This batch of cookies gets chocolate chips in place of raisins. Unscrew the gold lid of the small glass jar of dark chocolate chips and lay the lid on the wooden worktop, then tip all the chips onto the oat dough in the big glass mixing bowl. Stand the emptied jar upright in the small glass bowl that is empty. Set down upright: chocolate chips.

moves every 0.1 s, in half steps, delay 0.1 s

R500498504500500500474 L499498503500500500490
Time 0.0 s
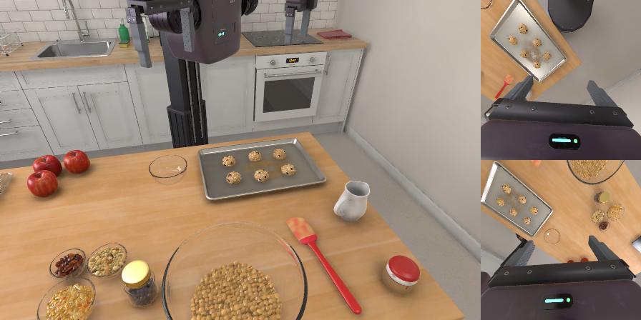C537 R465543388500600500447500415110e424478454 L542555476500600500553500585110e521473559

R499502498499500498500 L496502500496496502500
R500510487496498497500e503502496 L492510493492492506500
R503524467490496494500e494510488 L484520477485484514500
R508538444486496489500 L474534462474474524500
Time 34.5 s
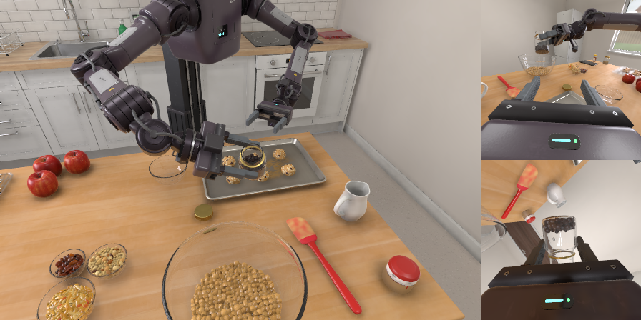C537 R509592368595531504513449585061e403565433 L515608435452500412412500548082e566573562

R498504427527544500500
R498504427527544500500
R498502427528544502500
R498504427528544502500 L500498504
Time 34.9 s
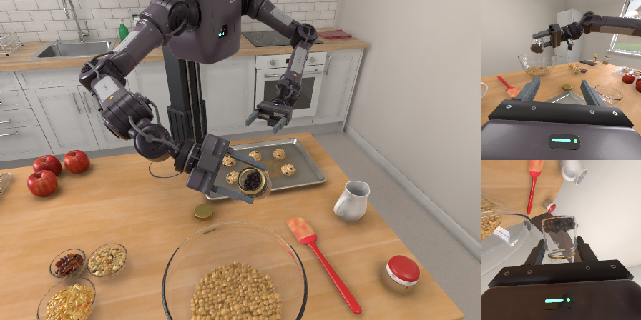C537 R509594351592533479538433563061e407570433 L515608435452500412412500548082e566573562

R498510434529542499500
R499516440530538493500
R500522446533536490500
R501530454534534487500
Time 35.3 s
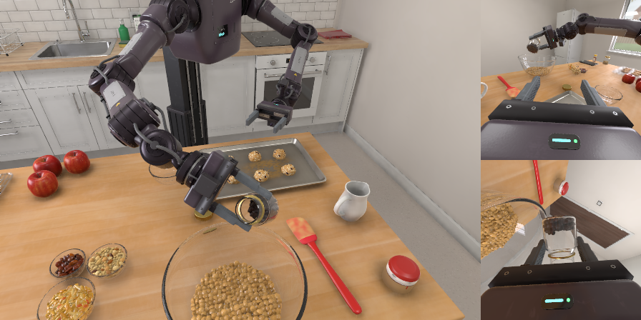C537 R509598335584538461551420531061e413572430 L515608435452500412412500548082e566573562

R501534463533530485500e551526494
R501530470528526485500
R500520478521520489500
R500512487514514493500
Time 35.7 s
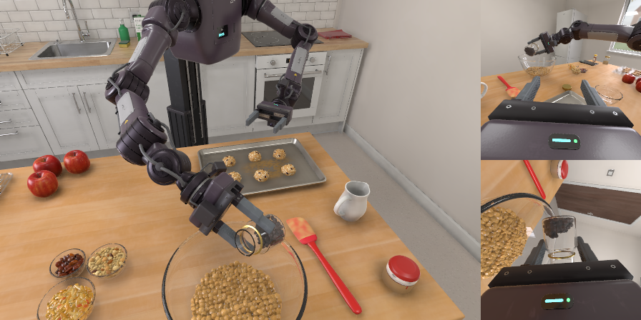C537 R509606326578540452546411500061e423577429 L515608435452500412412500548082e566573563

R500504496507508496500
hold
hold
hold
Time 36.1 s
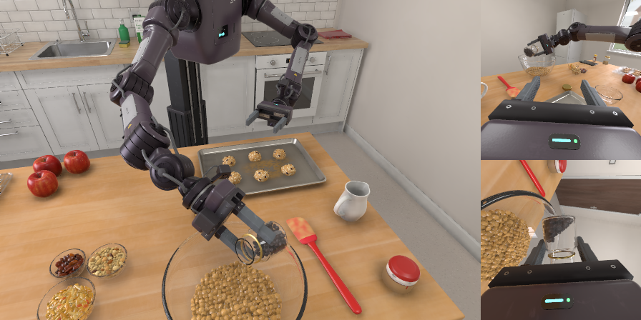C537 R510607324577541450544410493061e426577429 L515608435452500412412500548082e566573563

R498496505
hold
R498496505501500497500
R500496504504502495500
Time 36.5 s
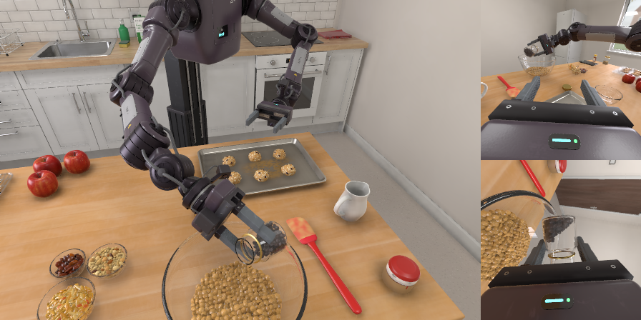C537 R510607324577541450543410493061e426577429 L515608435452500412412500548082e566573563

R500498504512506492500
R502500504520510487500
R504500503527514482500
R504500500530516480500
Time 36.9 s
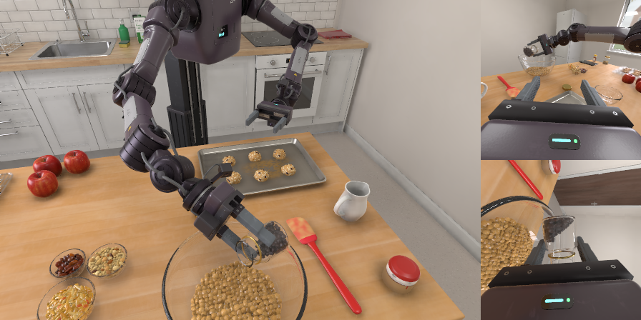C537 R510608324577541451535409480061e427578429 L515608435452500412412500548082e566573563

R504500500531516477500
R504498500531516477500
R502496499529516478500
R502492499527514477500
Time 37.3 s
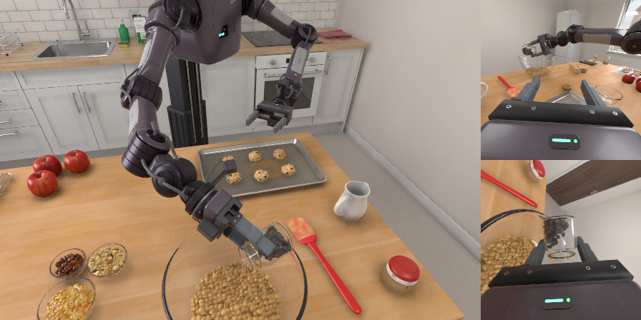C537 R511608323578540451516412455061e432580429 L515608435452500412412500548082e566573563

R501488497525512478500
R501486497523512479500
R499486498520512478500
R497486499520512478500
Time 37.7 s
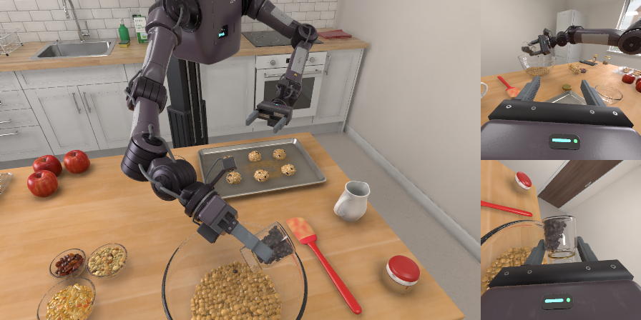C537 R512607321579536450497422438061e435580428 L515608435452500412412500548082e566573563

R498482496522512477500
R498480496522510477500
R498478496522510477500
R496474497521510476500
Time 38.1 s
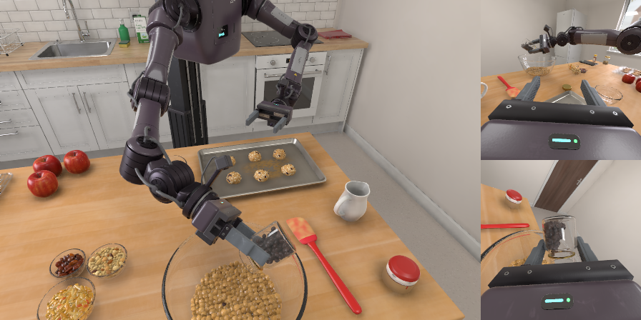C537 R512604319580531449479436427061e438580428 L515608435452500412412500548082e566573563

R495472496521508476500
R495470496521508476500
R494468496521508476500
R494472496521508476500
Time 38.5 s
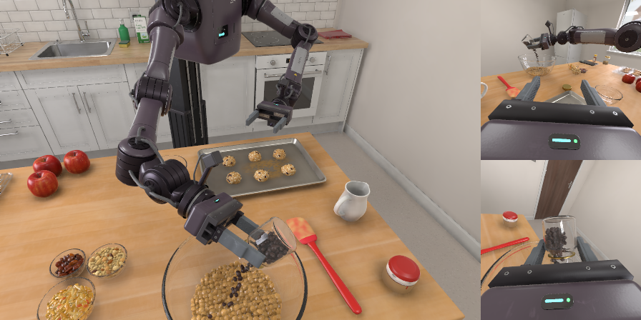C537 R511598317582525449463455419061e440579427 L515608435452500412412500548082e566573563

R490472494522508473500
R490474494522508473500
R488476495521506476500
R489478497519504477500
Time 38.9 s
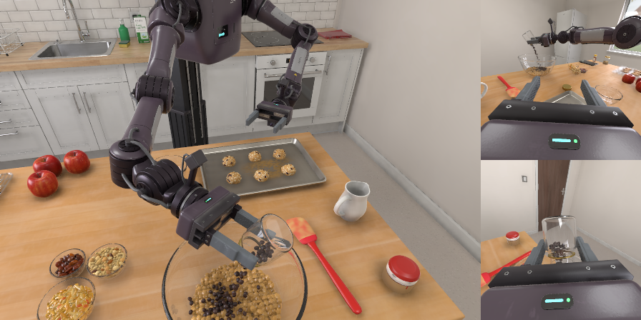C537 R509593314583517447451478416061e442577426 L515608435452500412412500548082e566573563

R490482498515504481500
R494486501510504488500
R497490504504502494500
hold
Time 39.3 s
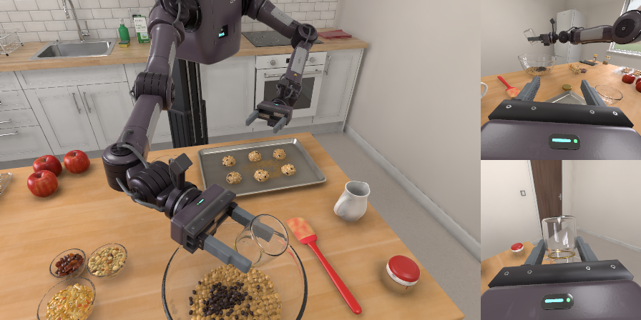C537 R507591312584513447447493416061e443574424 L515608435452500412412500548082e566573563

R498496510500500500500
R498496510
hold
hold
